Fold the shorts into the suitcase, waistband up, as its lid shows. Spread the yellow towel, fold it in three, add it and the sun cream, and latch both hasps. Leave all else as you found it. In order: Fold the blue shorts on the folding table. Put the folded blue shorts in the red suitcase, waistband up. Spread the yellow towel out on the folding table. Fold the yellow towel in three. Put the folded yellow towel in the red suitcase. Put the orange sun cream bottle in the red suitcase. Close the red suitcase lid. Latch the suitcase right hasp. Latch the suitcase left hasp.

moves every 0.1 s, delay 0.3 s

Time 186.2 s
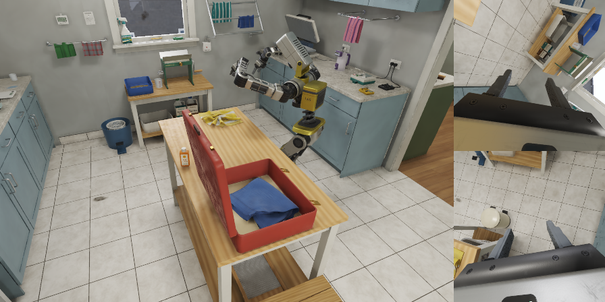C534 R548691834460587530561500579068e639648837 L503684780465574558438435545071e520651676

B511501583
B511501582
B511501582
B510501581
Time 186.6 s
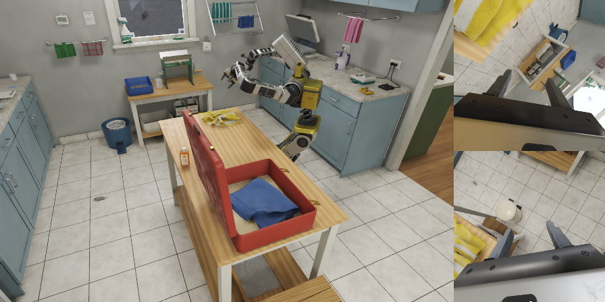C534 R517691811454587519539500592068e604648837 L488684747451574547429435528071e530651651

B510501579
B510501576
B509500574
B509500571
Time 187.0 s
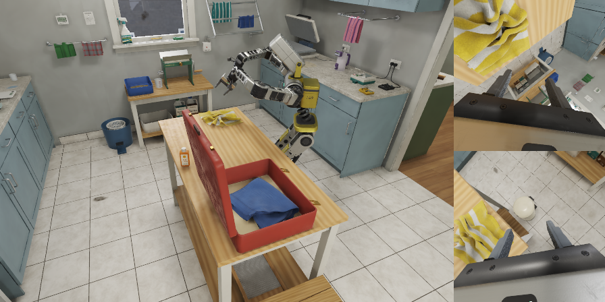C534 R493691781450587507514500599068e571648829 L481684712441574533424435509071e546651630

B508501567
B508501562
L500500500 B507500558
R500500501 B507500554
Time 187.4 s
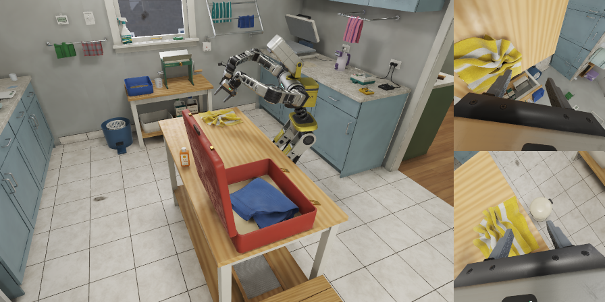C534 R479691751450587496492500600068e545648814 L483684681435574520424435492071e564651615

L500500501 B506500548
B506500542
R501500501 L500500501 B505500537
B504500532
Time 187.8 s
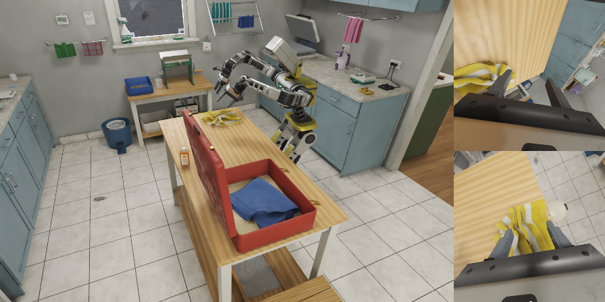C534 R473691727451587488476500597068e527648800 L488684658433574508427435480071e579651606

B503500525
B502500518
L499500501 B502500512
R500500501500501500500 B501500506
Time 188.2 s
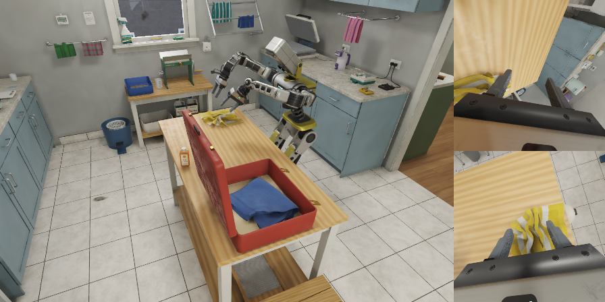C534 R471691712453587483466500594068e518648790 L493684645432574502429435472071e589651603

hold
R500500501500500500500
hold
hold
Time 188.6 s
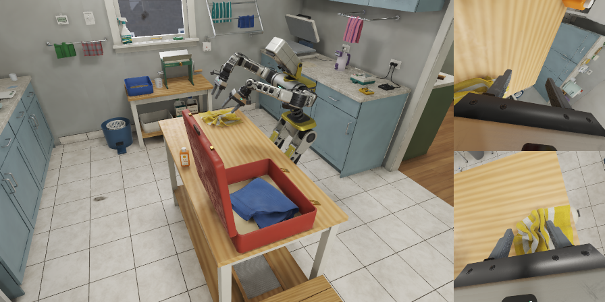C534 R471691709453587482465500594068e516648788 L494685642432574500430435471071e591651602

R503499505499505498500 L503500507500500498500
R506499511499510497500 L505501514500499495500
R508500516498513496500 L507502518500499493500
R508502517498515495497 L508504520500499493497
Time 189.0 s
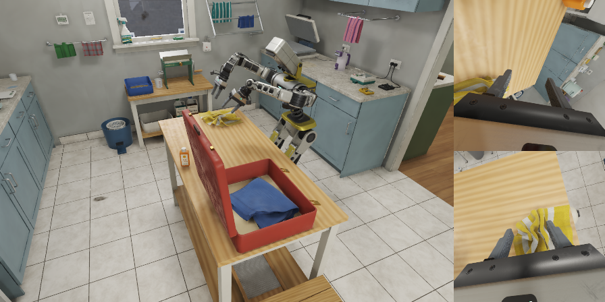C534 R472691710454587483467501595068e516648788 L495685643433574500429436471071e591651603

R510504518498516494500 L509507522501499492500
R511506520497517493500 L510509525501499491500
R512508522497519493500 L510511527500499490500
R513509522497520493500 L511512528500499490500
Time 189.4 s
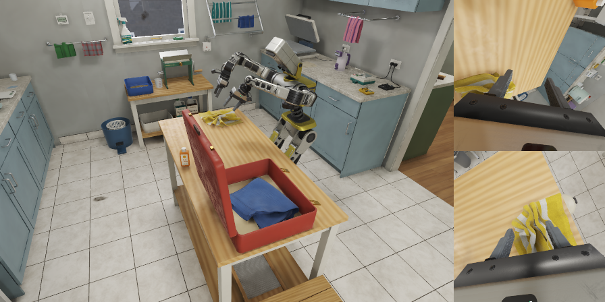C534 R476691717457590490489506599065e518648792 L498686652442581499423444469068e586648607

R513511522497521492500e505501512 L512514529501499490500e484494517
R513513523497522492500 L512516530501499489497
R514514524497522492500 L512518531500499489500
R514516524497522492497 L512519531500499489497
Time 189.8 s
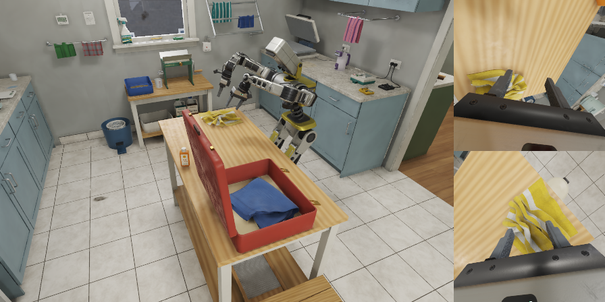C534 R480695725464593496516510598065e519649796 L502691663453588499416455468068e580646612

R514517523497521492500 L512520530501499489500
R515518523497521492500 L512521530501498490500
R514519522497521492500 L512522529501498490500
R513520522497520493500 L512522529501499490500
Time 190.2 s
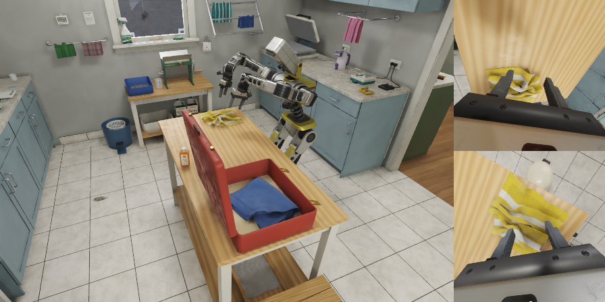C534 R487702737477597502553510584062e522653805 L508700678471596499410472466063e570646623

R513520520497519493500 L511522527500499490500e485507522
R512520519497518493500 L511522525500499491497e486508522
R511520517498517494500e510509514 L510522523501499492500e487511519
R510519515498516495497 L508522521501499493500
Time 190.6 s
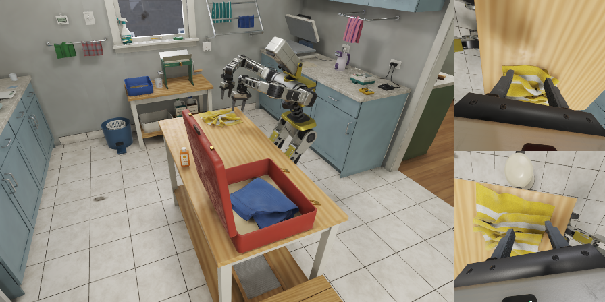C534 R493711747489599503577507563062e526659812 L514710691486599499408486463063e563650632

R508517513498513495500 L507520519500500494500
R507516512498510496500 L507517516500500494500
R504510506499506498500 L504510509
R502503502
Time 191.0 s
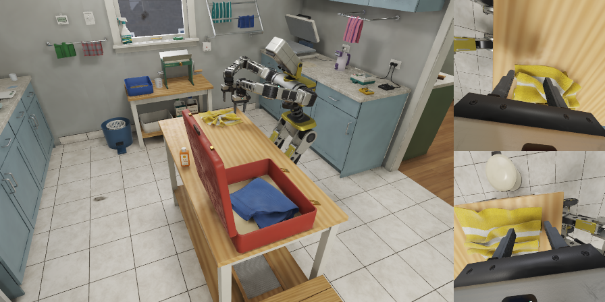C534 R498719754498600501590502543059e530663818 L518719700497600500407497463060e557655640

hold
hold
hold
hold
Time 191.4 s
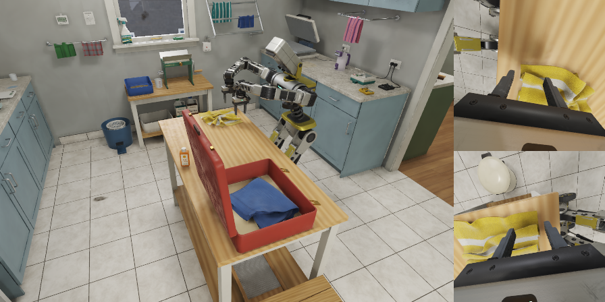C534 R499722756500600500592500538059e531665820 L519722703500600500407500462060e556657642

R499511500499500502497 L500511501499500503496
R500522500498500505500 L499522501498500505500
R501527501 L500527502
R501526501 L501526502e497509503
R501524500 L501524501
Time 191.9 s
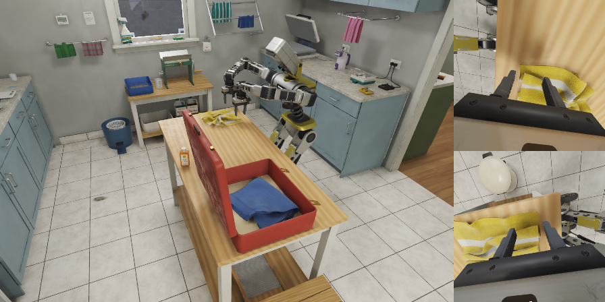C534 R499727756496600499592504538056e532667821 L518727703496600498408496462056e556658642

R500520500 L500520500
R500514500 L500515500
R500510500 L500510500
R500506500 L500506500
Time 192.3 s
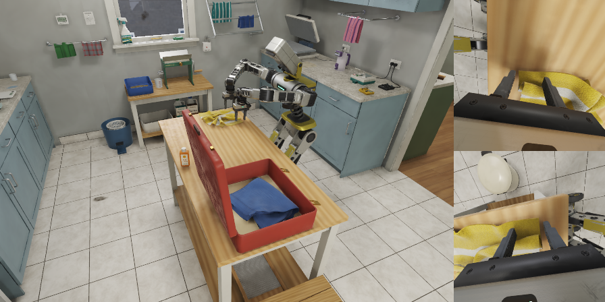C534 R499737756495600498592505538056e532669821 L519737704496600498408495462056e554663644

R500504500500500500492 L500504501500500501492
L500503501
R501502499500500500492 L500502502500500499491
R501502498 L499502503500500499500
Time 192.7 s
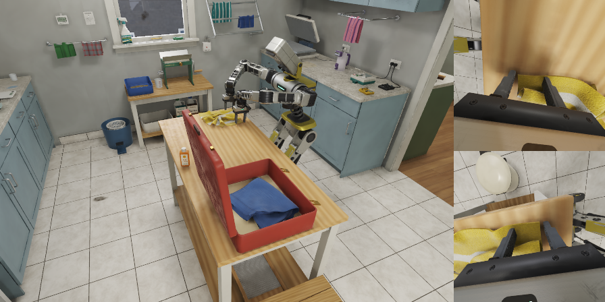C534 R499740756495600498592505538048e531670821 L519740704495600498408494462049e554665644

L499502504
R501502499
hold
hold
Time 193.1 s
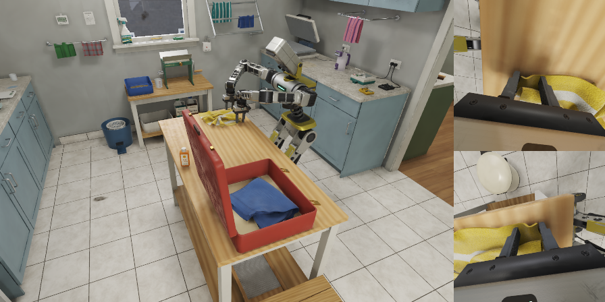C534 R499740755494600498592506538040e531670821 L518740704495600498408494462040e554665645

R501502500500500499492 L501502500501500499492
hold
L501503500
hold
hold
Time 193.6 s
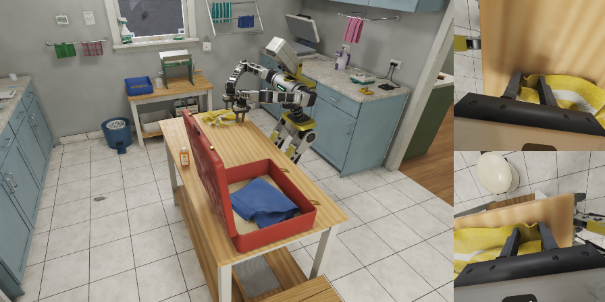C534 R499740755494600498592506538033e531670821 L518740705495600498408494462032e554665645

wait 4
R501502500500500499497
R501502500500500499509
hold
R500502501500500499492 L501503500500500499492
hold
hold
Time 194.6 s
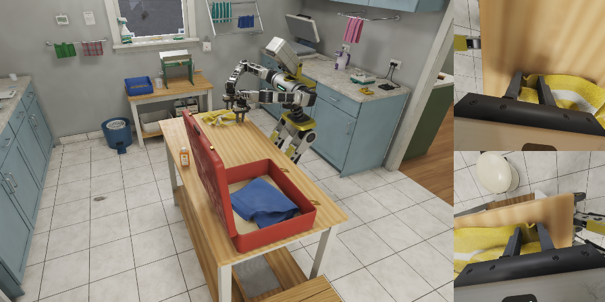C534 R499740755495600498592506538032e531670821 L518740705495600498408494462032e554665645

hold
R501502501501500499492 L501503500500500499492
hold
hold
R501503500500500500493 L501503501500500499493
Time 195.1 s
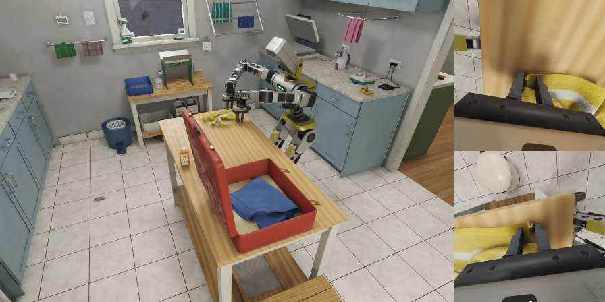C534 R499740755495600497592506538016e531670821 L518740705494600498408494462016e554665645

hold
L501503500
R500503501500501499495 L501503500500500499495
R500503501500500499495 L501503500500500499495
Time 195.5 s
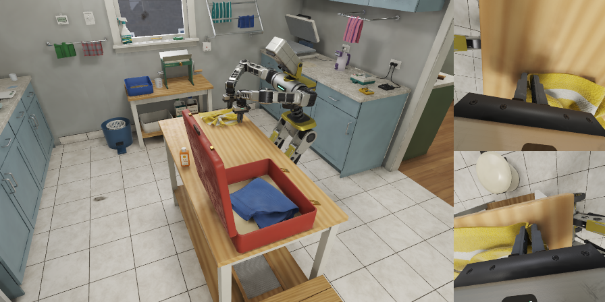C534 R499740755494600498592506538010e531670821 L518740705494600498408494462011e554665645

R500503501
R500503501501500499500
hold
R500503501501500499490
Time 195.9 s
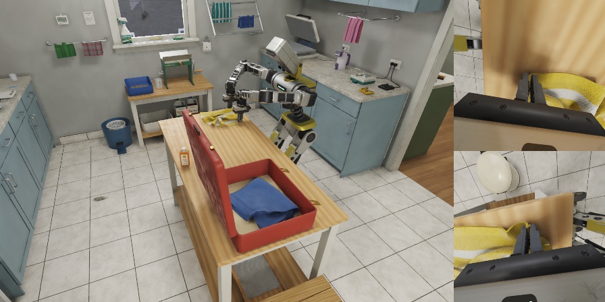C534 R499740755494600497592506538006e531670821 L518740705495600498408494462006e554665645

hold
hold
hold
hold
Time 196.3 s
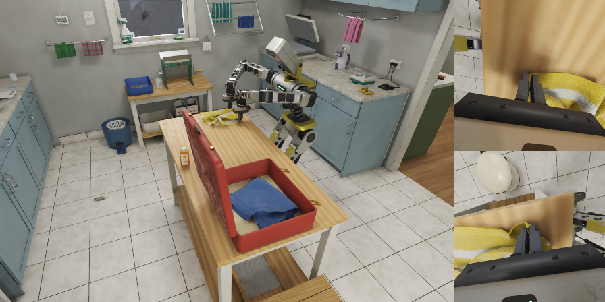C534 R499740755495600498592506538005e531670820 L518740705495600498408494462006e554665645

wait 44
R501496501 L500496499
R500489500 L499489498
R498483499500500500500e501493500 L499483496500500500490
R498479498e501492500 L499479495
R498477498e500493499 L500477494
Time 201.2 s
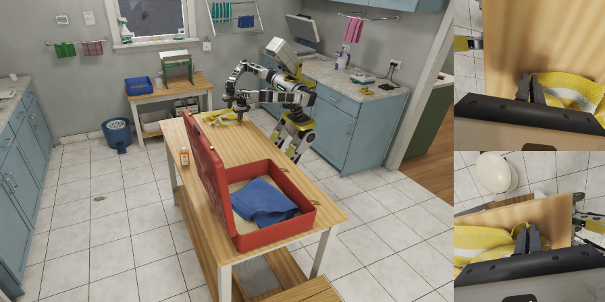C534 R499738755495600498592505538004e531670821 L518738705495600498408495462005e554664645

R497475497e499492498 L500476492
R496473496 L500473489
R495472495 L500471486e509484488
R495470493500500501500 L501470479500500500500e512482484
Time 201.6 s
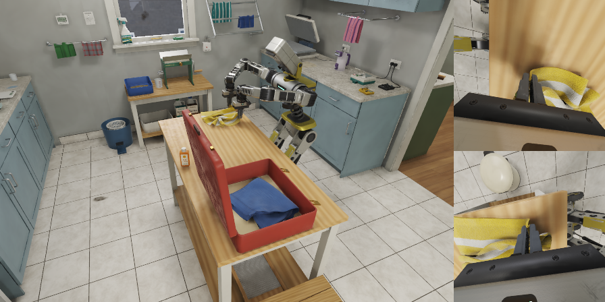C534 R498727754495600498592505538004e531666820 L518728702495600498408494462004e556658642

R494468492 L502468474500500501500
R493466490500500501500 L504466468
R492466488499500502500 L504466463499500502500
R491466487499500502500e495483489 L504466460
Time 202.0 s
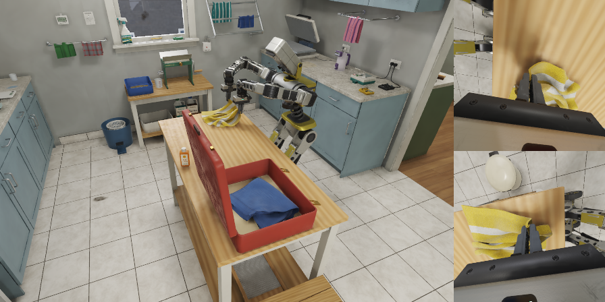C534 R496714751494600498592506538004e530662818 L518714693494600498408494462004e561651634

R491465487499500502500e495481487 L504465458499500502500
R491466486499500503500 L504466457498500503500
R490467486499500504500 L504467458498500503500
R490469487499500503500 L502469461498500502500e524490483
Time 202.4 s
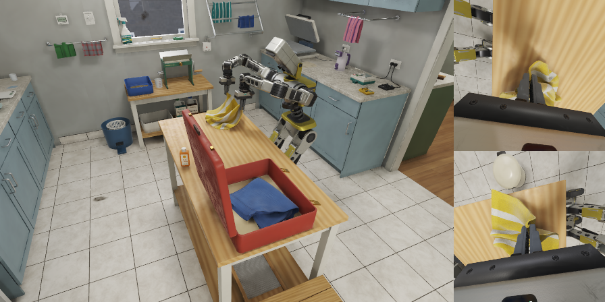C534 R492698746492600496592509538004e527655812 L520699676491600497408491462004e571645622

R491471487499500503500 L501471463499499503500e522490487
R491472488498499503500 L500472466499499503500
R491474488498499503500 L500473468498500503500
R491475489499500504500 L499475469498500503500
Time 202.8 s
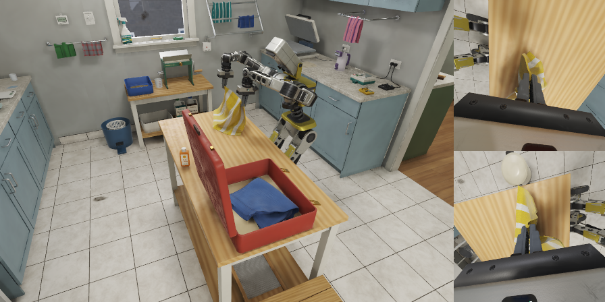C534 R488684740487599495592514537004e525648806 L521685658487599495408486462004e582641613

R491476489499500504500e500485487 L499476470498500503500
R491477488498500504500 L498477471498500504500
R491479489498500504500 L498478473498500504500
R491481490499500504500 L498480475499500503500
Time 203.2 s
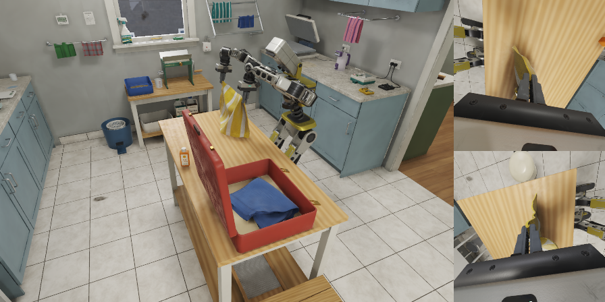C534 R485674735483598493591518538004e524644801 L521674646483598493409482463004e587640610

R492482490499500504500 L497482476499500503500
R492483490498500504500 L497484477498500504500
R492485491498500504500 L497485479498500504500
R493486492499500503500 L497486481498499504500e506495499
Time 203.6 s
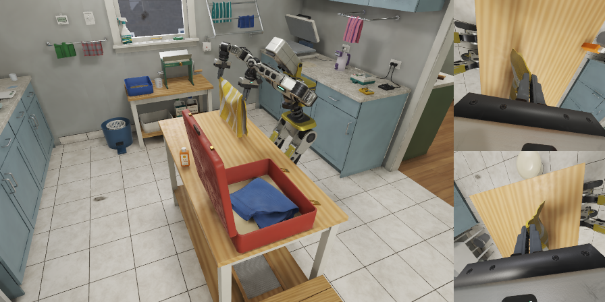C534 R481665730478597491590523537004e524639795 L521665634479597492410477463004e592639608

R494488492499500503500 L497488482e506495500
R495490493499500503500 L498490484499500503500
R495492495499500503500 L498492487499500503500
R497495498 L498495492
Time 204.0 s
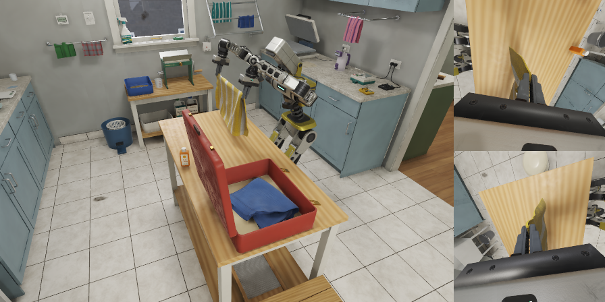C534 R478659726474596489589528537004e523636790 L519659625474596489411472463004e594638607

hold
R499500502
hold
hold
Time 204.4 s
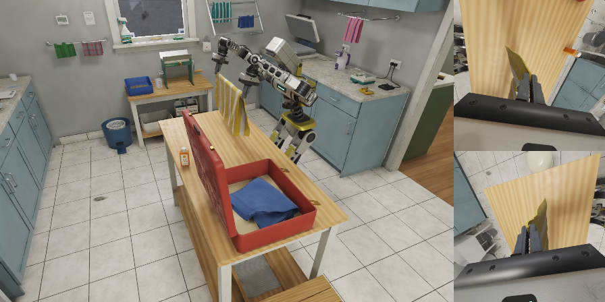C534 R476656724471595488588531537004e523635788 L518656620471595489412469464004e595637607

hold
hold
hold
hold
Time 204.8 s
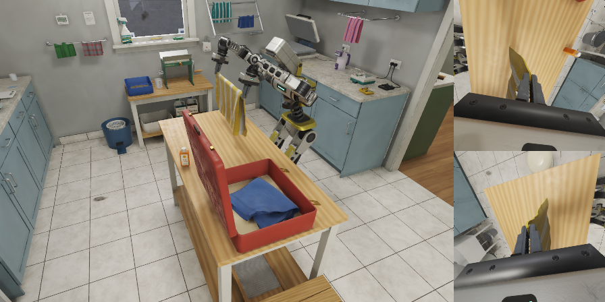C534 R476656724471595488588531537004e523635788 L518656620471595488412469464004e595637607

hold
hold
hold
hold
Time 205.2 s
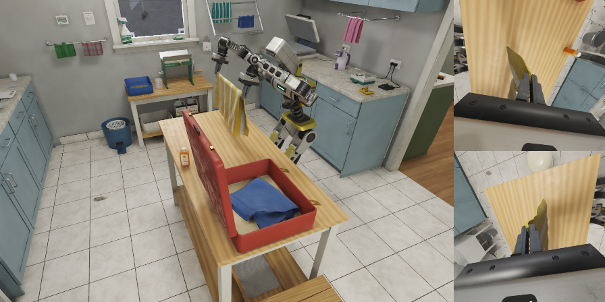C534 R476655724471595488588531537004e523635788 L518656620471595488412469464004e595637607

hold
hold
hold
hold
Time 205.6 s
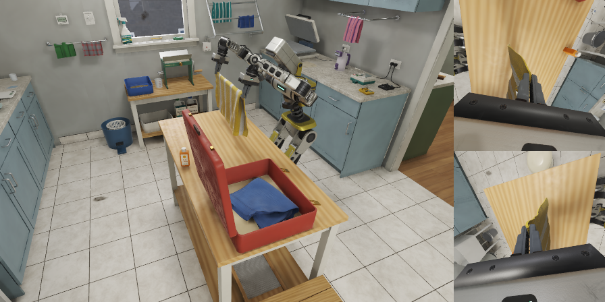C534 R476655724471595488588531537004e523635788 L518656620471595488412469464004e595637607

hold
hold
hold
hold
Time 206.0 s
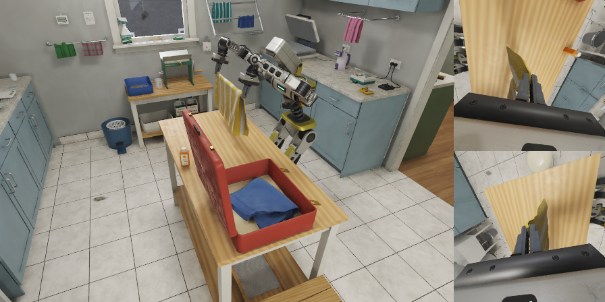C534 R476655724471595488588531537004e523635788 L518656620471595488412469464004e595637607

hold
hold
hold
hold
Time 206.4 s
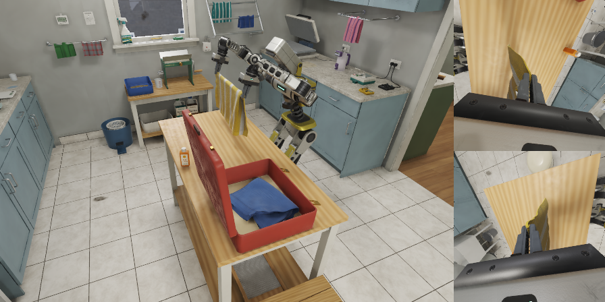C534 R476655724471595488588531537004e523635788 L518656620471595488412469464004e595637607

hold
hold
hold
hold
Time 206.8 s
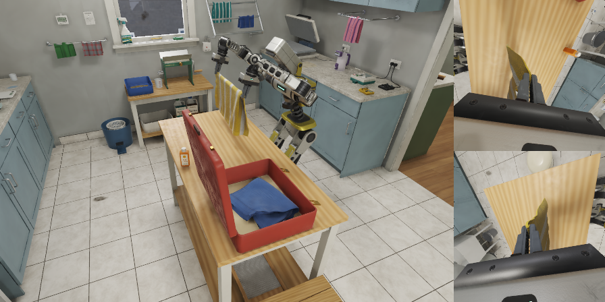C534 R476655724471595488588531537004e523635788 L518656620471595488412469464004e595637607

hold
hold
hold
hold
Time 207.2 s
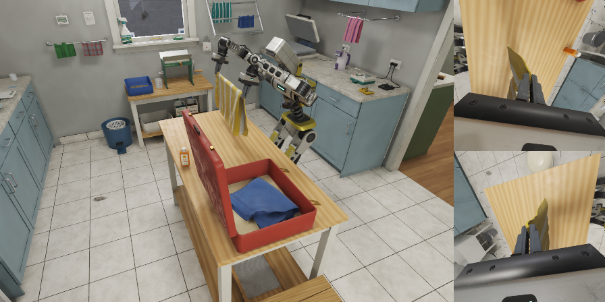C534 R476655724471595488588531537004e523635788 L518656620471595488412469464004e595637607

hold
hold
hold
hold
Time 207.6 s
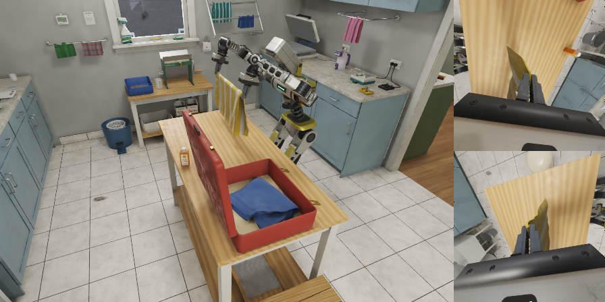C534 R476655724471595488588531537004e523635788 L518656620471595488412469464004e595637607

hold
hold
hold
hold
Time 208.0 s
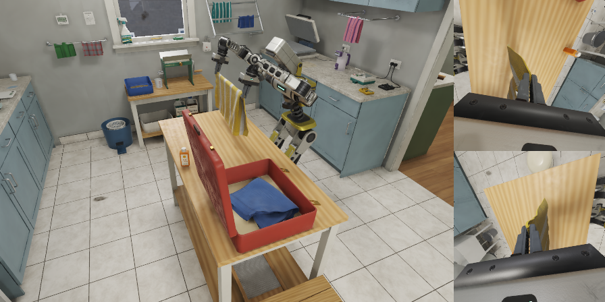C534 R476655724471595488588531537004e523635788 L518656620471595488412469464004e595637607

hold
L501500500500500500509
L501500499
L501500497500500501509
L502501495
L503501493500500500500
L504500491
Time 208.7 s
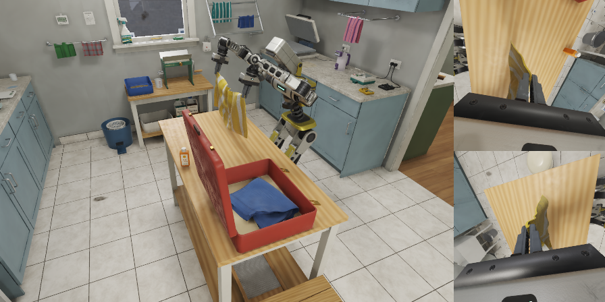C534 R476656724471595488588531536004e523635788 L519656620471595488412469464006e596637607

L504500490
L505500489
L505500489
L505500489
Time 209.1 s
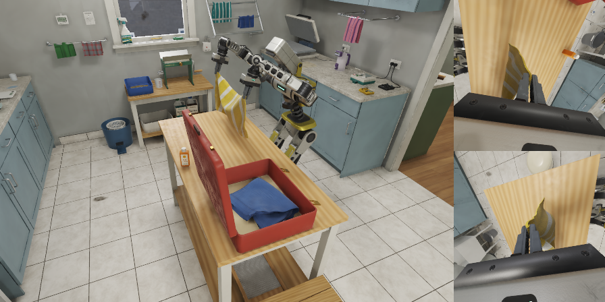C534 R476656725471595488588531536004e523635788 L520656616471595488412469464006e597638605

L504500490
L503499492
L502499495
hold
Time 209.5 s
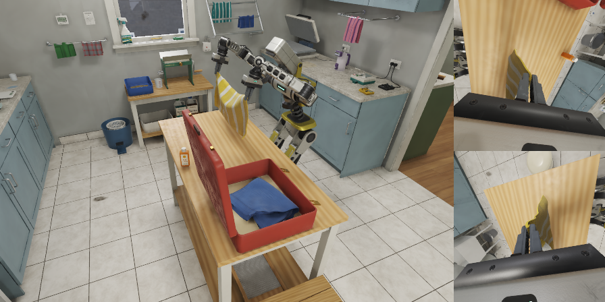C534 R476656725471595488588531536004e523635788 L522656611471595489412469464006e600639604

hold
hold
hold
hold
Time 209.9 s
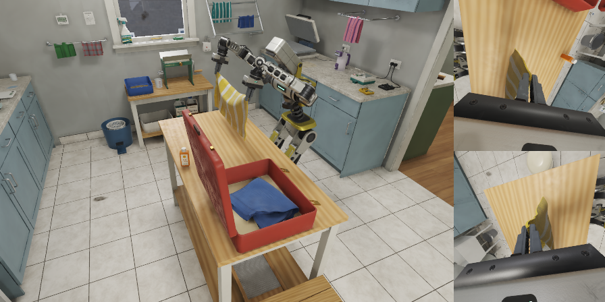C534 R476656725471595488588531536004e523635788 L523656610471595488412469464006e600640603

hold
hold
hold
hold
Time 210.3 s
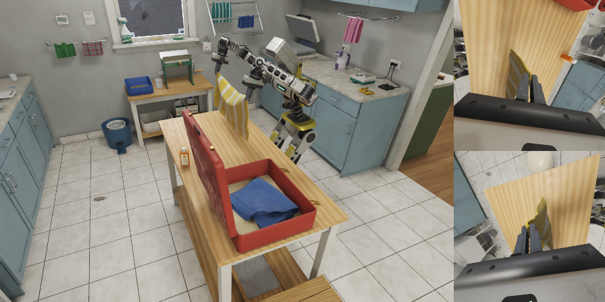C534 R476656725471595488588531536004e523635788 L523656610471595488412469464006e600640603

hold
hold
hold
hold
